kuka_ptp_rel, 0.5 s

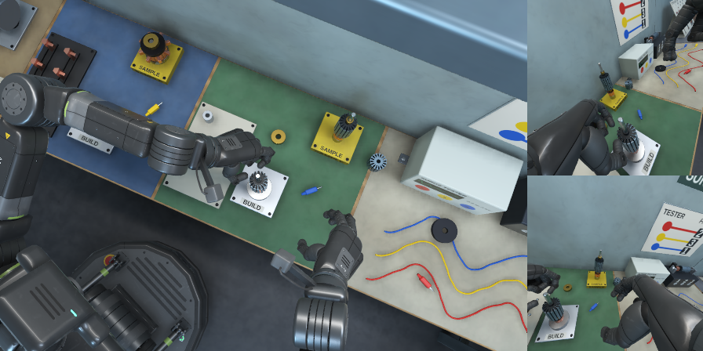R joints 140 52 -83 92 -84 79 -125, 603 -213 1011, 2 38 -92, 100 -7 0, 55, tips 15 12 124, 24 82 126, 6 81 126, -10 40 66, -21 39 59. L joints 132 23 -86 90 86 -67 68, 605 -38 931, -6 -33 -94, -98 19 0, 13, tips 18 -27 106, 18 -67 108, 6 -43 74, -10 -40 66, -22 -39 60. Torso joints 79. Camera 518 -158 1800, 11 11 -99, 71 -71 0

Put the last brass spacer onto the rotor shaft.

R: PTP_REL {A1 0.40, A2 -0.03, A3 0.19, A4 -0.12, A5 0.13, A6 0.32, A7 -0.04}
L: PTP_REL {A1 0.62, A2 6.87, A3 -4.80, A4 10.36, A5 -6.90, A6 -0.64, A7 14.16}
L: GRIP(13.6)
SET_torso({t1 -1.7})
